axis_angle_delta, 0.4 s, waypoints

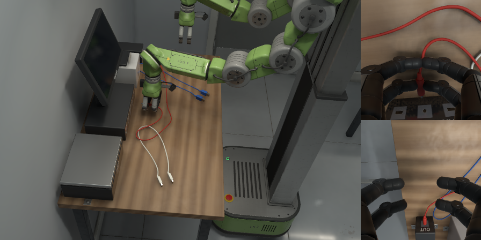R 435 -260 126, 0 0 -100, 0 100 0, 42, tips 18 -29 131, 18 29 131, -18 29 130, -18 -29 131. L 543 87 24, 1 0 -100, 12 99 0, 0, tips 19 7 131, 18 -5 131, -18 -11 129, -18 10 129. Base. Camera 419 1145 1086, 0 -69 -73, -100 -7 6

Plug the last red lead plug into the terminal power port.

right position: 0.0 0.0 0.0; gripper: 4.2; thumb: 0.0 0.0 0.0; index: 0.0 0.1 -0.1; middle: 0.0 0.0 0.0; ring: 0.0 0.0 0.0
left position: 2.4 0.1 -0.1; rotation: 0.02 0.61 0.79 1.7; thumb: 0.0 -1.5 -1.2; index: 0.0 2.2 -1.8; middle: 0.0 2.1 -1.4; ring: 0.0 -2.0 -1.4
base: 0.0 0.0 0.0
